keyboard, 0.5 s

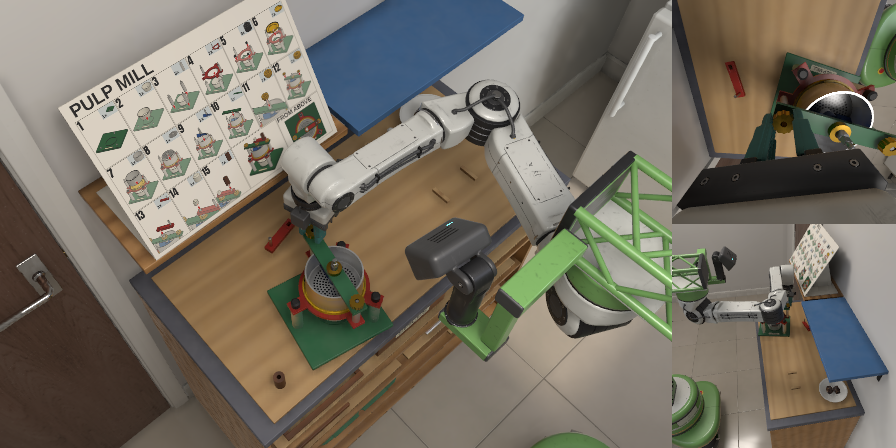R -44 1148 699, 0 100 1, 84 0 -54, 27. Base. Camera 1359, 0 85 53, 100 0 0

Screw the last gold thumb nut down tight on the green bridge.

> f1 e14 x27
